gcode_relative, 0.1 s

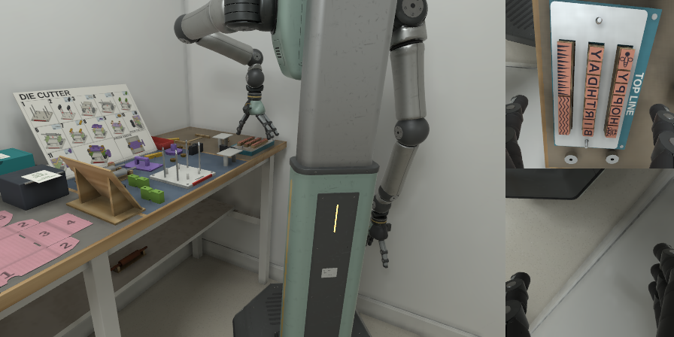R 150 -333 434, 1 -5 -100, 99 11 0, 126, tips 0 -75 145, 23 74 147, 0 74 147, -23 74 147. L 420 159 886, 0 1 -100, 58 82 0, 126, tips 0 76 145, 23 -100 131, 0 -74 147, -23 -101 130. Base. Camera -908 322 1207, 93 -11 -34, -11 -99 2

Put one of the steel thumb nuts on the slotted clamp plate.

T2 G91 G1 X1.0 Y-0.9 Z-0.4
T2 M100 (thumb) 0.0 -3.9 -0.1
T2 M100 (index) 0.0 -1.3 -0.4
T2 M100 (middle) 0.0 3.7 0.0
